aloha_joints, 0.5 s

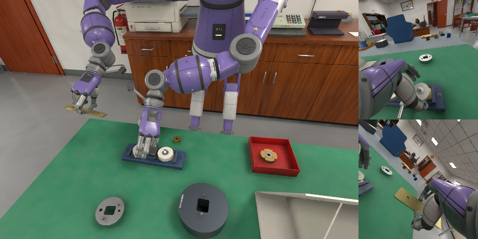R joints 43 86 -57 114 -10 -35 88, 477 -414 132, 38 -19 -91, 93 4 37, 17, tips 17 24 107, 18 67 108, 6 45 63, -10 43 56. L joints 75 -13 -91 60 9 -71 118, 523 -209 52, 20 -33 -92, -92 -39 -6, 66, tips 15 -6 124, 24 -87 126, 6 -87 125, -10 -40 66. Torso joints 467. Base. Camera 912 40 534, -74 -20 -65, -22 97 -5
[1.316, -0.224, -1.581, 1.045, 0.158, -1.239, 2.068, 0.69, 0.015, -0.006, 0.124, 0.024, -0.087, 0.126, 0.006, -0.087, 0.125, -0.010, -0.040, 0.066, 0.757, 1.494, -1.000, 1.984, -0.173, -0.611, 1.529, 0.18, 0.017, 0.024, 0.107, 0.018, 0.067, 0.108, 0.006, 0.045, 0.063, -0.010, 0.043, 0.056, 0.467, 0.000, 0.000, 0.000]

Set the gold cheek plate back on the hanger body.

[1.422, 0.022, -1.554, 1.488, 0.209, -1.475, 2.014, 0.69, 0.015, -0.006, 0.124, 0.024, -0.087, 0.126, 0.006, -0.086, 0.125, -0.010, -0.040, 0.065, 0.757, 1.495, -1.000, 1.987, -0.171, -0.613, 1.527, 0.02, 0.016, 0.030, 0.104, 0.019, 0.058, 0.104, 0.006, 0.045, 0.063, -0.010, 0.043, 0.056, 0.468, 0.000, 0.000, 0.000]
